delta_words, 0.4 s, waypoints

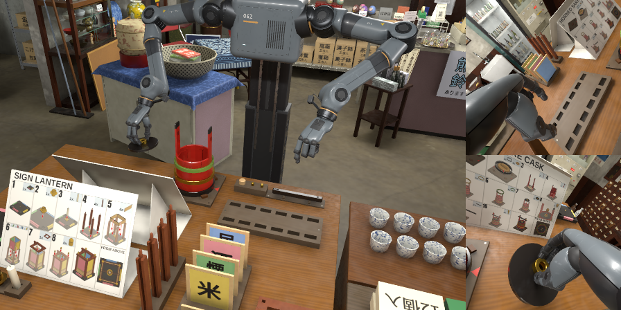R -338 773 1389, 15 99 -8, -68 4 -73, 24, tips 15 28 124, 25 69 125, 6 69 124, -14 43 56. L 267 663 1108, 0 100 1, 67 0 75, 33, tips 17 -13 124, 27 -80 125, 6 -44 75, -13 -40 67. Base. Camera 938, 2 51 86, 100 -4 0

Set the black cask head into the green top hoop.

R right 137 up 43 away 25 tipnear 2 ccw 20 tipleft 4 close 14t504526491i499486496m500489496r500500500 L right 0 open 1t500500500i500500500m500500500r500500500 B500500500
